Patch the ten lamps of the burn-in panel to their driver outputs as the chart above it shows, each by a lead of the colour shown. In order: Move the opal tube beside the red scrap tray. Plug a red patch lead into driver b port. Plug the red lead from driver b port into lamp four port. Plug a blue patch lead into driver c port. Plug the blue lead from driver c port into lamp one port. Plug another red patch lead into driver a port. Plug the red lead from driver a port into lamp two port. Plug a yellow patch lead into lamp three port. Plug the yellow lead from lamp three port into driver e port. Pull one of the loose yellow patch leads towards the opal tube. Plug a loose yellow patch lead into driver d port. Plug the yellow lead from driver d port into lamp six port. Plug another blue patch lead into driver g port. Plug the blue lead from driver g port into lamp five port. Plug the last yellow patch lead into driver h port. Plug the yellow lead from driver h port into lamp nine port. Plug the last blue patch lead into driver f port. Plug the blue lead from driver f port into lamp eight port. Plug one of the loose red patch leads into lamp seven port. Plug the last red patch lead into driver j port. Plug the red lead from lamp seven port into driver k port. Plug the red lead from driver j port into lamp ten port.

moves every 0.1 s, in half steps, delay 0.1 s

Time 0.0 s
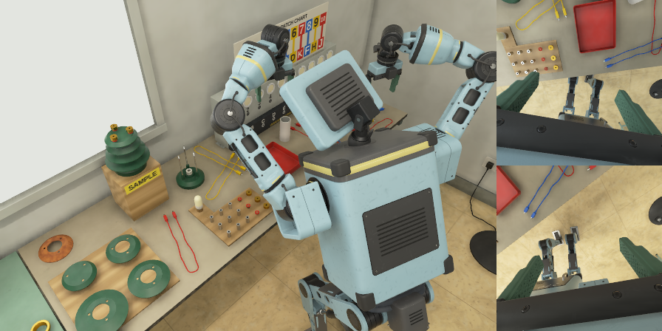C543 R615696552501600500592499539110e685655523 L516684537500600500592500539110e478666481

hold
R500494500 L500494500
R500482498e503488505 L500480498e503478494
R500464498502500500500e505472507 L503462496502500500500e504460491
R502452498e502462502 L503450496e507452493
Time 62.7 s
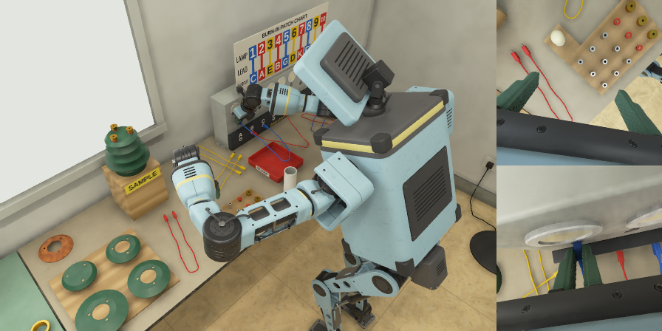C543 R479757598466587536572500570010e573715562 L450741474506597524596500473110e477692391

R497500504
R502500498
R505500497
R503500496500498500500
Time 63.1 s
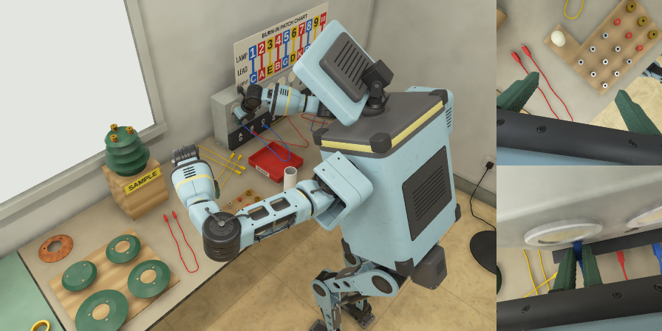C543 R479757598465586536572500569010e574716564 L450741474506597524596500473110e477692391

hold
hold
R500500500500500500500
hold
hold
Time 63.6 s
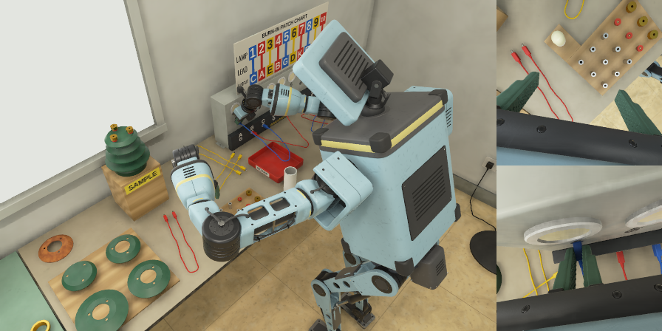C543 R479757598464586536571500570010e574717564 L450741474506597523596500473110e477692391

hold
R500500500500500500515
R500500500500500500511
hold
hold
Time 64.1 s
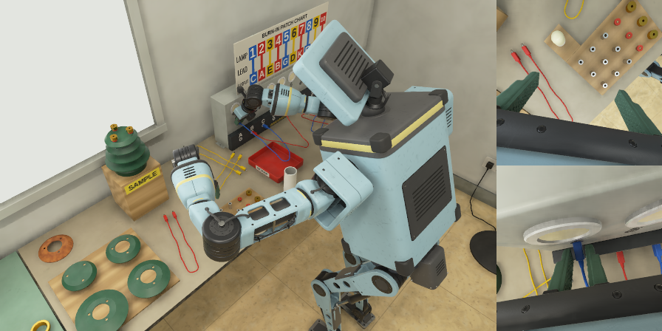C543 R479757598464586536571500570019e574717564 L450741474506597523596500473110e477692391

R502498498
R510490490
R521478478
R534462464
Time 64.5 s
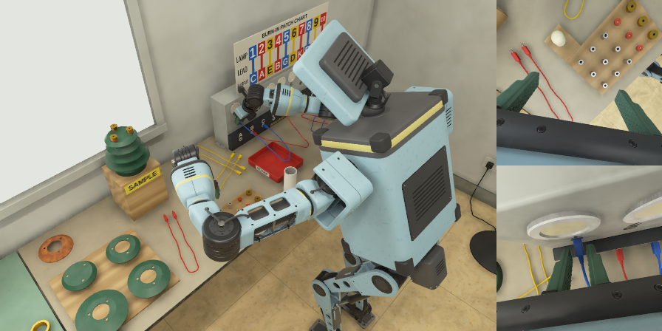C543 R481755596464586536571500570021e576718565 L450741474507597524596500473110e477692391

R544450451498500498500
R550448442
R553454439
R551462447
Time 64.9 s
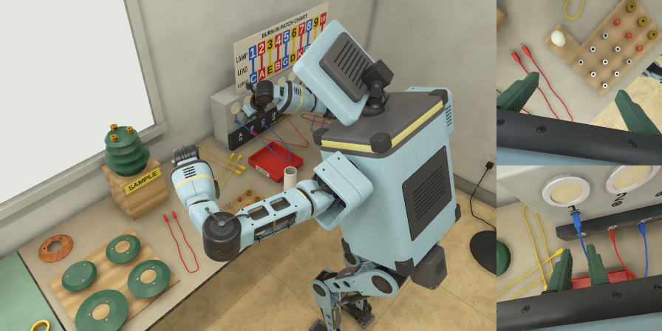C543 R491745585464586536571500570021e582723571 L450741474507597524596500473110e477692391

R544468453
R532476463e509502508
R521484476e507498507
R512492488
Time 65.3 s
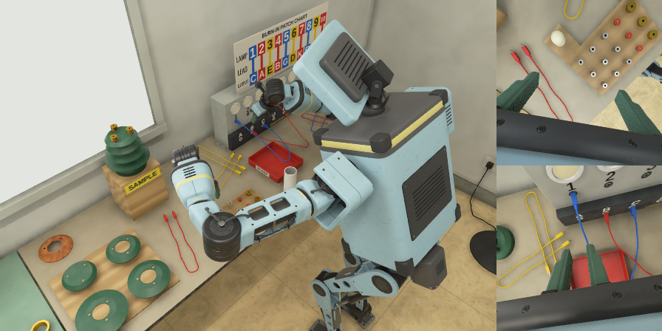C543 R499739576464586536571500570021e586726573 L450741474507597524596500473110e477692391

hold
hold
R498500500500500500500
hold
hold
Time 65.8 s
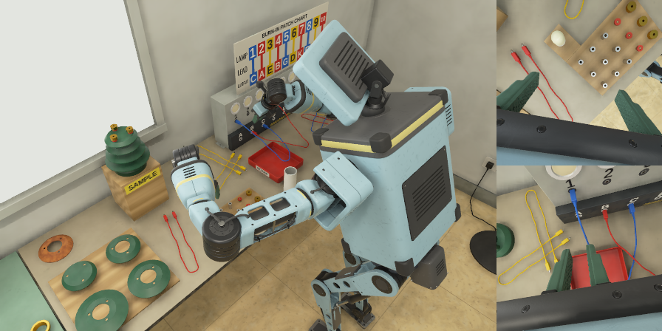C543 R500738575465586536571500570021e586725574 L450741474506597523596500473110e477692391

R498500500
hold
hold
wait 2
B501503500
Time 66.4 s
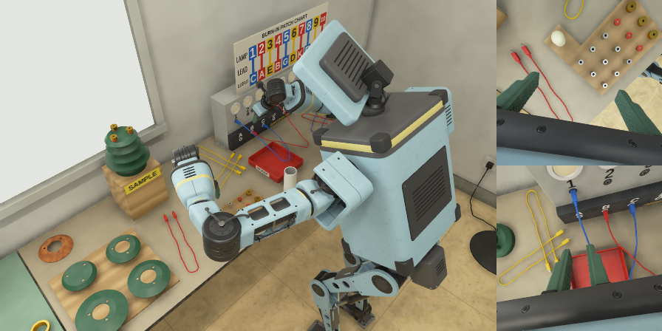C543 R500738575465586536571500570021e586725574 L450741474506597524596500473110e477692391

B502506500
B503510500
B503514501
R498500498 B504517501
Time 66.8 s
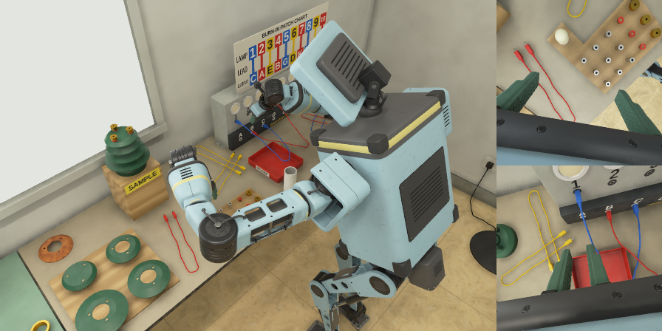C543 R498738574464586536571500570021e583725572 L448741473506597523596500473110e474692390

B505520500
B506523500
B506526501
B506529501
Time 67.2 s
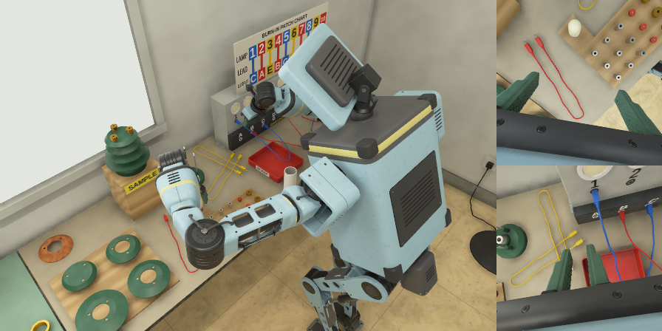C543 R489738569464586536571500570021e575725568 L439741468506597523596500474110e467692385

B507531501
B508533501
B509534501
B509536501
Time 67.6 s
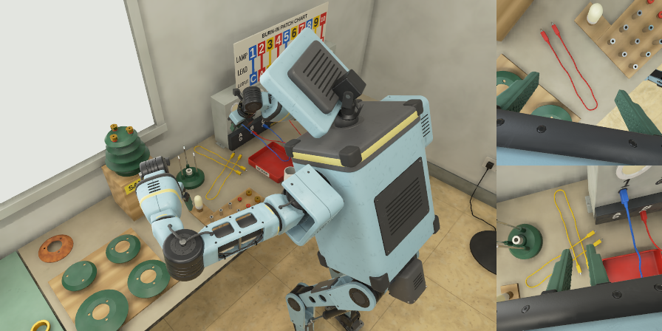C543 R476738561464586536571500570021e563725561 L426741460506597524597500474110e455692378

B509537501
B509538501
B509538501
B509538501
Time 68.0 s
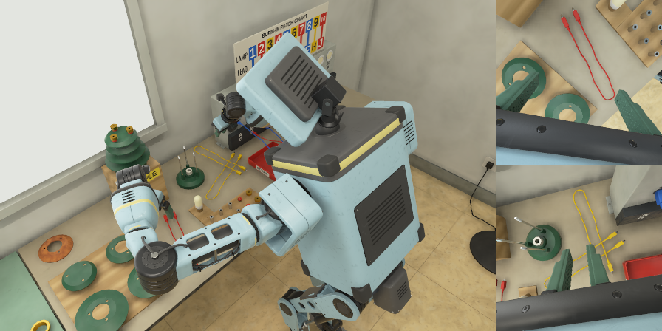C543 R460738553464586536571500571021e548725553 L411741451506597524597500474110e440692370

B509538501
B509537501
B509536501
B508534501
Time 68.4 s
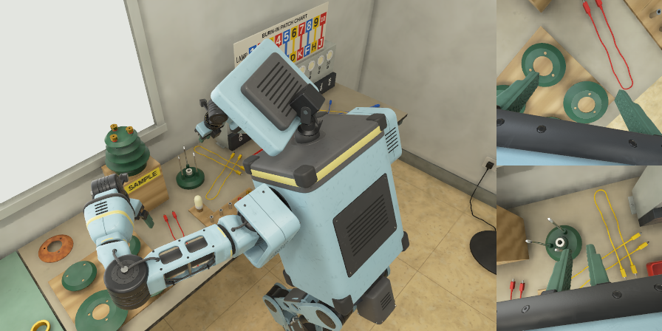C543 R445738544464586536571500571021e532725544 L396741443506597524597500474110e426692361

B508533501
B507531501
B507529500
B506526500
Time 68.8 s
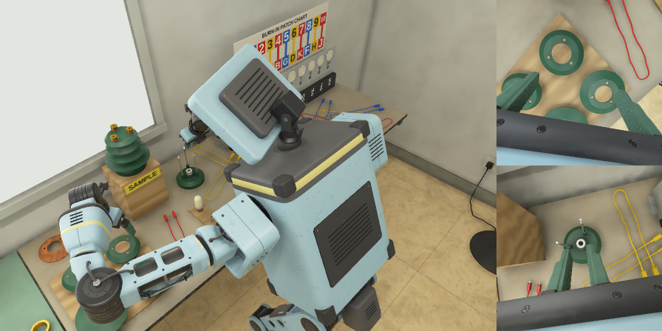C543 R432738536464586536570500571021e519725537 L383741435506597524597500475110e413692353

B506523501
B505520501
B504517500
B503513500
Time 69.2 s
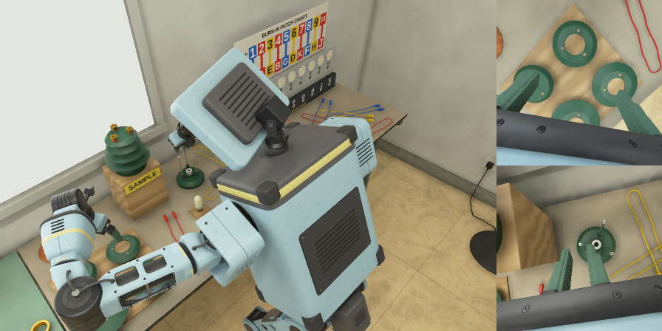C543 R424738532464586536570500571021e509725532 L375741430506597524597500475110e403692347

B502510501
B502507501
hold
hold
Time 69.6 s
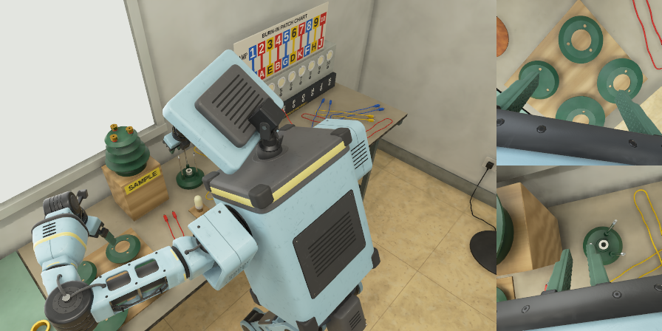C543 R419738529464586536570500571021e505725529 L371741427506597524597500475110e399692345

hold
hold
hold
hold
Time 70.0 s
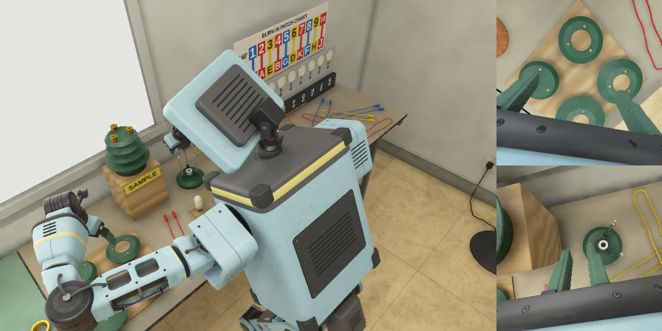C543 R420738529464586536570500571021e505725529 L371741428506597524597500475110e399692345

hold
hold
R498516481500504500500
R493536460500508500500
R490558437500514500500
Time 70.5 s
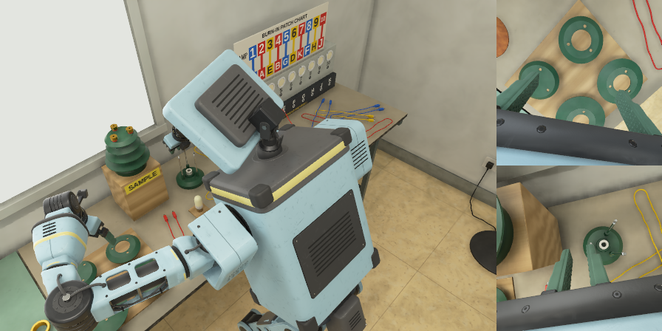C543 R419739528464586536571500570021e505726528 L371741428506597524597500475110e399692345

R489572422500518500500
R488580416500522498500
R488578414500526498500
R488580414500524500500
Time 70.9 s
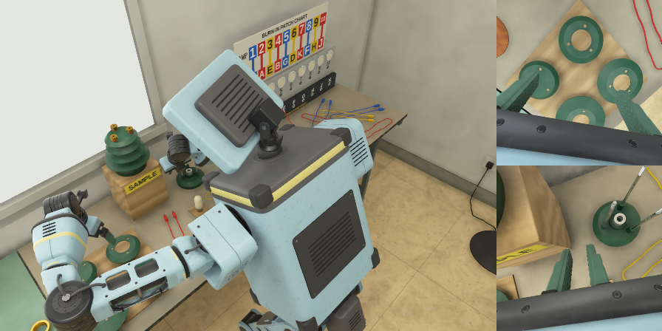C543 R417754512470586540580500560021e500734517 L371741428506597524597500475110e399692345

R489580418500522500500e481524431
R490576435500518500500e485518442
R493566452500514502500e490510459
R497554471e495504483
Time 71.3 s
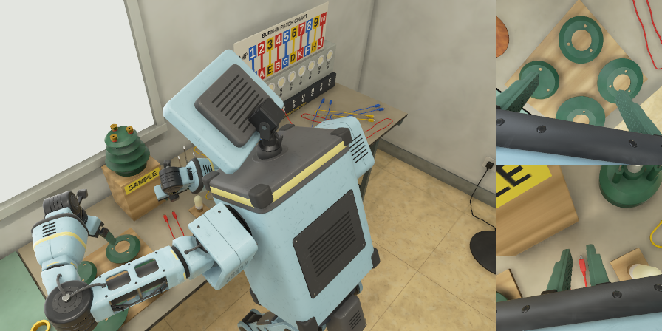C543 R415771495477586545589499546021e495739502 L371741427506597524597500475110e399692345

R498538487498502500500e499502494
R500522498
hold
hold
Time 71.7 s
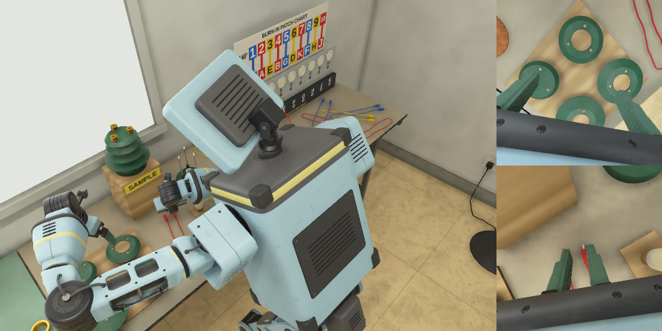C543 R414780491479587545591500542021e495740499 L371741428506597524597500475110e399692345

hold
R500500500
hold
hold
R502500500
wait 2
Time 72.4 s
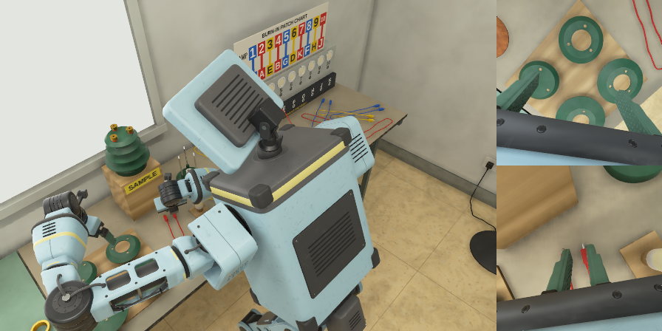C543 R414780491479587545590500543021e495740499 L371741428506597524597500475110e399692345

hold
R507516495502498500500
R512530492502496500500
R511536494
R507534497500498500500
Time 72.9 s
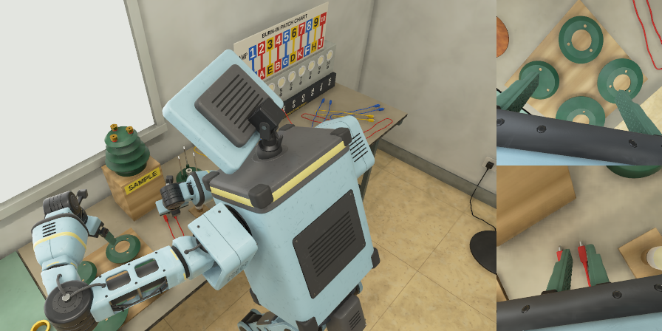C543 R416782490478586545590500544021e497743499 L371741428506597524597500475110e399692345

R502526498
R500516500
R500508500
hold
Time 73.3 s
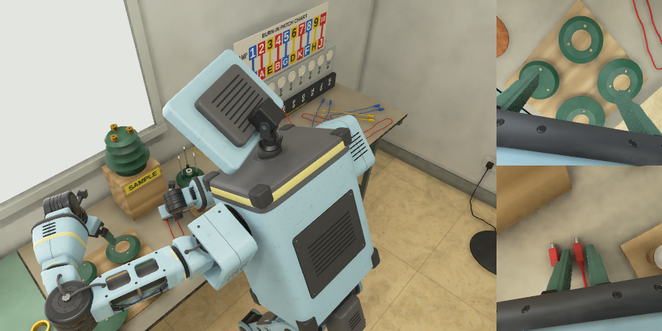C543 R417789490478586545589500545021e498745498 L371741428506597524597500475110e399692345

hold
R500500500500500500478
hold
hold
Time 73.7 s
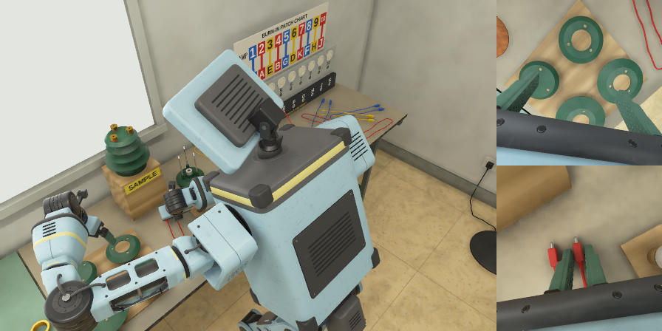C543 R417789490477586545589500545012e498745498 L371741428506597524597500475110e399692345

hold
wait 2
R500474500
R500442500500498500500
R498408502504492503500e487468526
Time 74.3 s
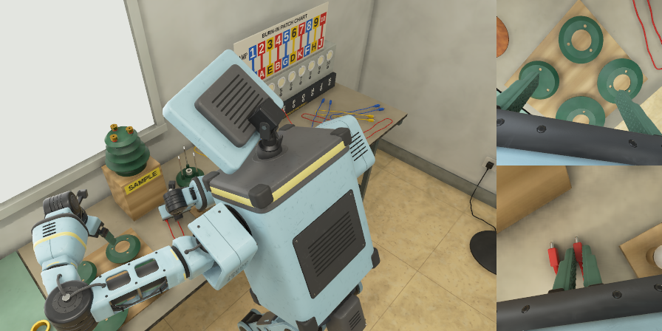C543 R417787490477586545589500545010e498745499 L371741428506597524597500475110e399692345

R493386503509484506500e485458534
R491376504511478506500e483454533
R491376506513478507500e484452531
R489376506513476509500e486448530
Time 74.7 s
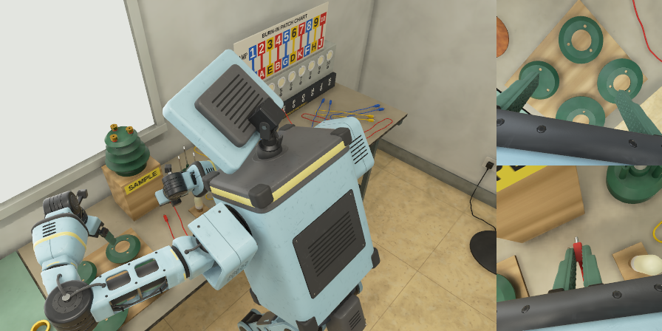C543 R416764490469583546584501555010e495737505 L371741428506597524597500475110e399692345

R487376506512472511500e486432538
R486376508514470511500e489406555
R486378508514470513500e496404552
R485378505511470514500e501422539
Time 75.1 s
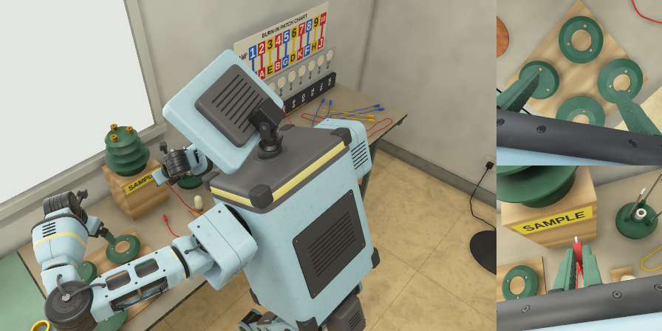C543 R413736492453575547571500571010e492721515 L371741427506597524597500475110e399692345

R485378503511468514500e504438529
R487380504511468516500e509446528
R485376501511468518500e511446527
R487378502509466518500e513450525
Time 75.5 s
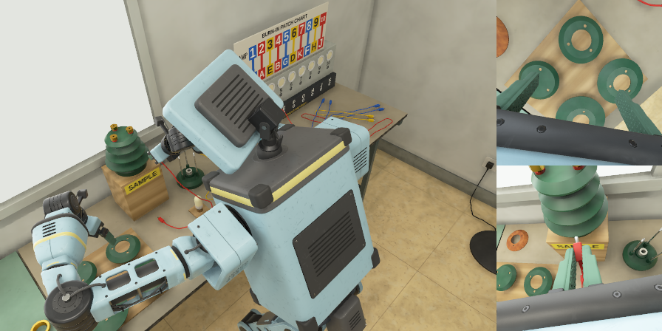C543 R410713492437566541554500584010e493706522 L371741428506597524597500475110e399692345

R487378502508466520500e517454526
R489378502506468520500
R492380500504468519500
R496378501504466521500
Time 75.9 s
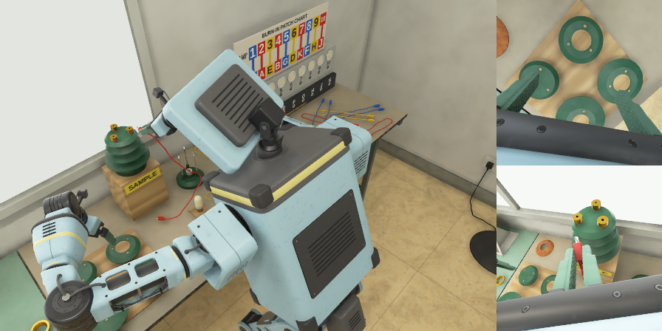C543 R407682493418552524528500596010e496695527 L371741428506597524597500475110e399692345

R500376502504466521500
R505376505502468521500
R507376503500470520500e515454509
R512378502499472518500
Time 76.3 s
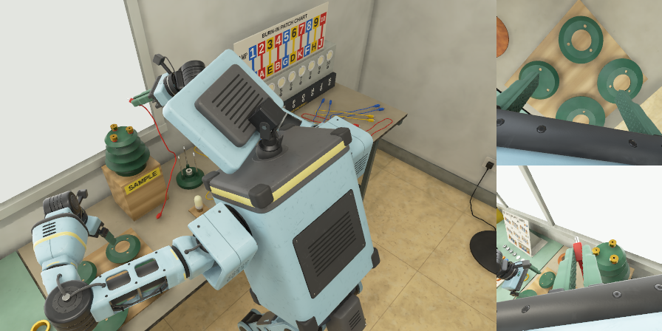C543 R407659493409540506506500600010e499686530 L371741428506597524597500475110e399692345

R516376503499472518500
R523376498499472518500
R530382492497476516500
R537402479497480514500
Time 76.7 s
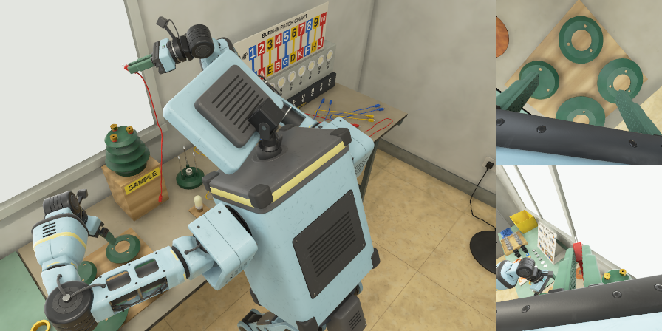C543 R410631494405528485484500599010e501675529 L371741428506597524597500475110e399692345

R541430469498484510500
R537462468497490507500
R528484473497494504500
R513496484500496502500
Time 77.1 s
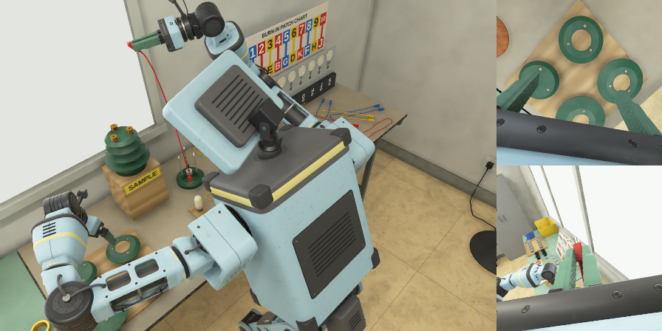C543 R419612488406518470470500595010e502668527 L371741427506597524597500475110e399692345

hold
R500502500
hold
hold
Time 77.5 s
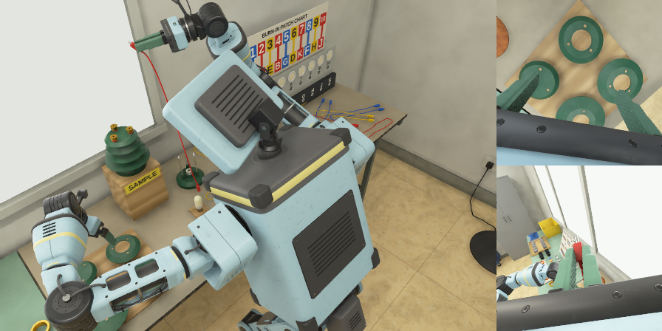C543 R421611486407517469468500595010e502668527 L371741428506597524597500475110e399692345

hold
hold
R504500503
R524500513
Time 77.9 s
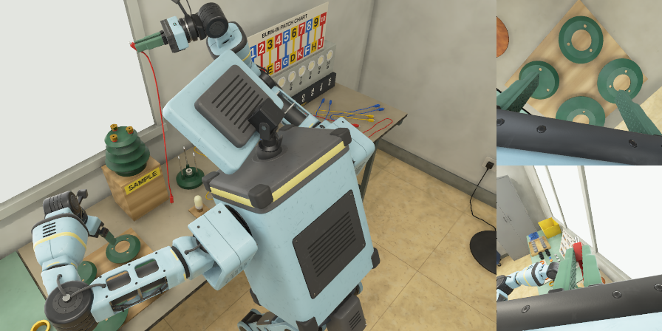C543 R421611486407517469468500595010e502668527 L371741428506597524597500475110e399692345

R548498526
R579498542
R602498552
R609500558
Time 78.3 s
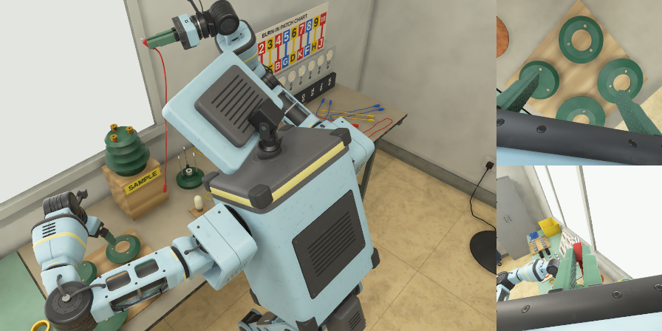C543 R431611492406517469469500595010e507670533 L371741427506597524597500475110e399692345

R609500558
R609500556
R611500556
R611500558
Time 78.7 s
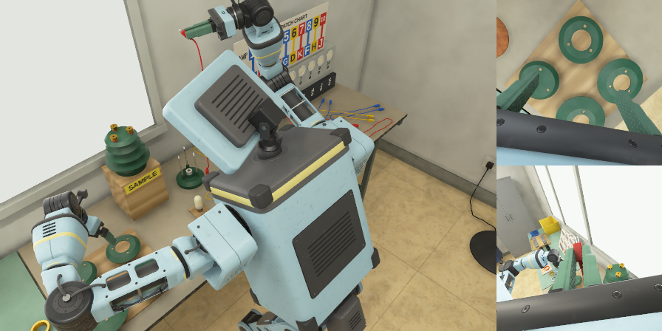C543 R455611505406517469469500595010e519674544 L371741428506597524597500475110e399692345

R611500558
R609500558
R609498558
R611498558500498500500
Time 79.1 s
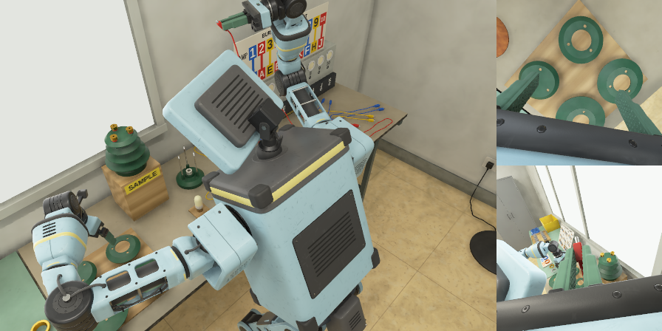C543 R479611518406517469469500595010e533677552 L371741428506597524597500475110e399692345

R611500558e583506522
R609500558e596504519
R611500556e605502514
R609500556e605502504 Le500498500
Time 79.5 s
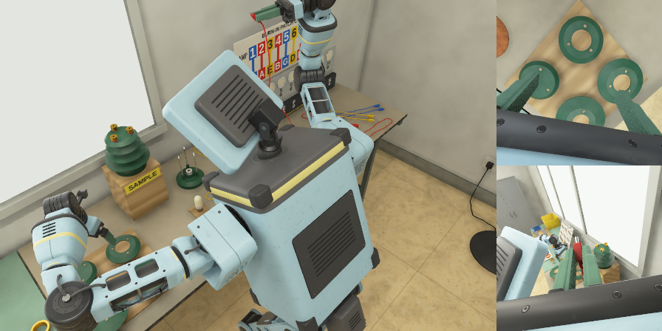C543 R503611531407517469468500595010e551678556 L371741428506597524597500475110e399692345

R609500558e600502497
R609498558e604498488
R609498558e600494481
R609500558e588492474
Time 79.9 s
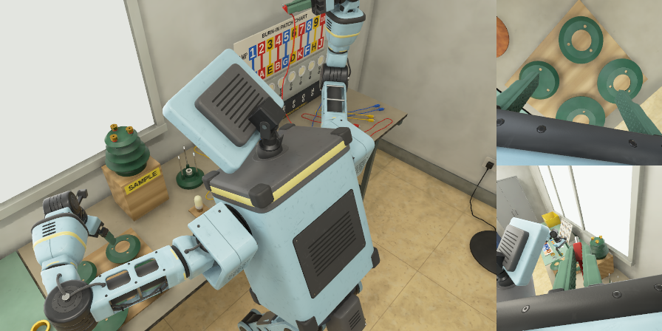C543 R527611544407517468468500595010e574678556 L371741428506597524597500475110e399692345

R609500556e575480472
R609502556e563474469
R602506554e547472470
R574512541500502500500e539482475
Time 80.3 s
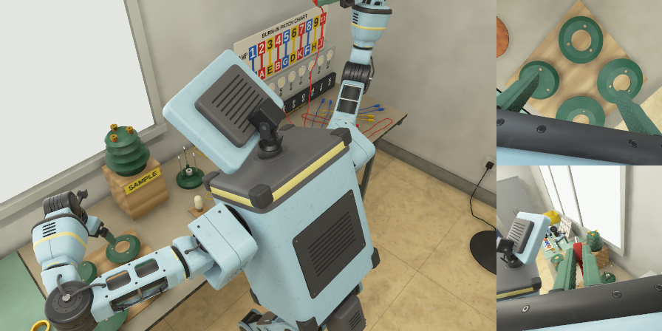C543 R549611555407518468468500595010e591674550 L371741428506597524597500475110e399692345

R542518524e536498481
R527520517e532504484
R526518515e532500484
R528518516e535500478
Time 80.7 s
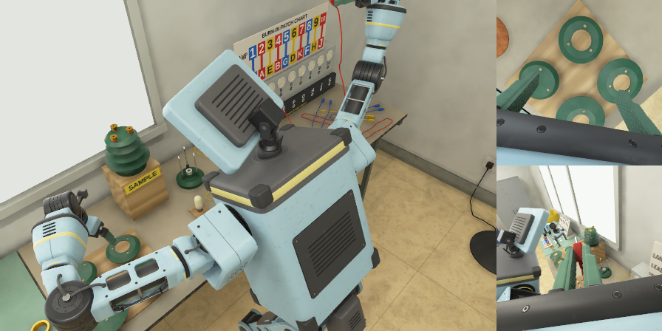C543 R563614563407517469468500595010e600672546 L371741428506597524597500475110e399692345

R530520516502502500500e537500477
R524554515e549540479
R514596511
R502620509498502500500
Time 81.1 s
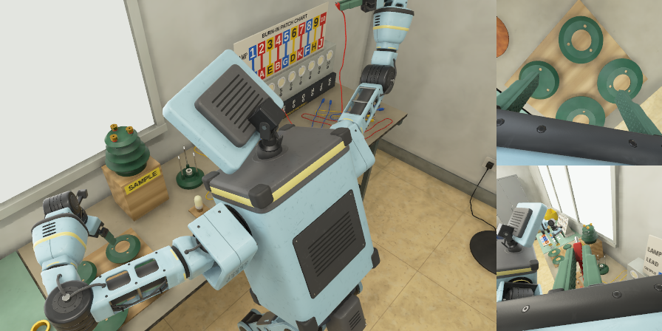C543 R570621567407518469469500595010e609675541 L371741427506597524597500475110e399692345

R493624507500504498500
R483624505503510493500
R478624506503516486500e559554436
R476624508503520482500e544550439 Le500500500
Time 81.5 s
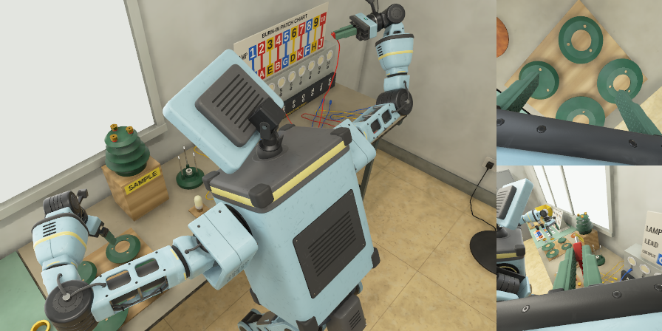C543 R569648568406519473472500596010e625694530 L371741428506597524597500475110e399692345

R473626511503522482500e536546442
R467624512504524480500
R461622511502526478500
R453618509500528478500
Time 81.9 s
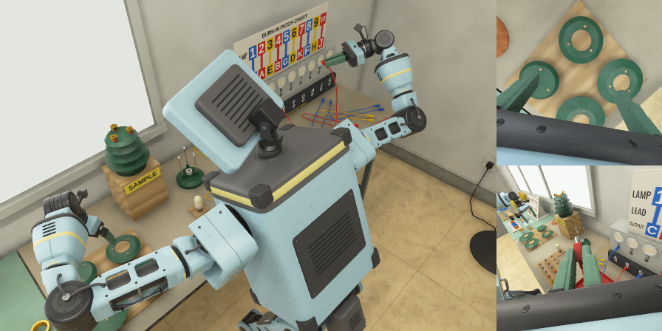C543 R563676570406531488488500599010e634704517 L371741428506597524597500475110e399692345

R447614508500528478500
R441608509500528478500
R437604510498528477500
R431602509496530477500
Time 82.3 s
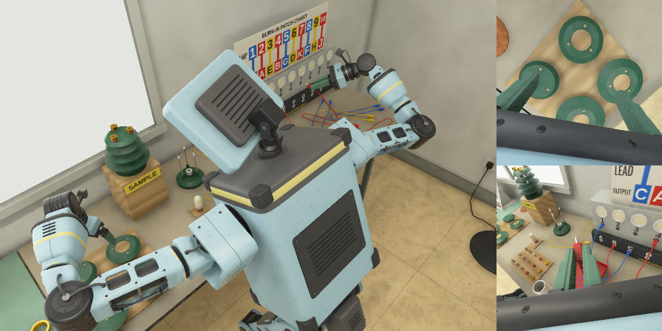C543 R552701572411546507508501600010e638705508 L371741428506597524597500475110e399692345

R427598506496530477500
R427596506494530476500e487464536
R427596508494530476500e472470560
R425596508494528478500e461476574
